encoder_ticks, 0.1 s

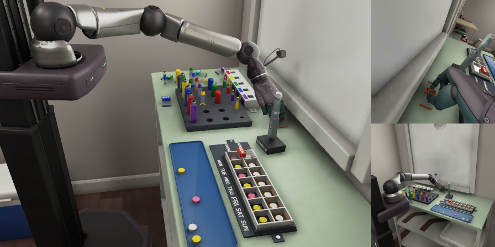R joints -50 98 -79 61 59 46 85, 729 111 26, 33 10 -94, 28 -96 0, 4, tips 15 33 123, 16 60 125, 7 44 65, -10 41 57, -21 40 52. Torso joints 796. Base. Camera 494 -868 571, -7 86 -51, 100 8 -1
1478,3168,1151,2746,2721,2574,3017,4,15,33,123,16,60,125,7,44,65,-10,41,57,-21,40,52,796,0,0,2048

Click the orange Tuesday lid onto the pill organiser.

1475,3160,1149,2751,2719,2578,3012,0,16,40,121,17,52,123,7,45,62,-10,41,57,-21,41,52,796,0,0,2048
